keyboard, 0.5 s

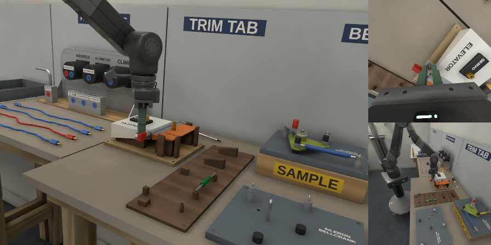R -100 259 779, 0 100 0, -19 0 98, 13. Base. Camera 345, 2 29 96, 100 -8 0

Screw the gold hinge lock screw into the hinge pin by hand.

> d1 q13 x13
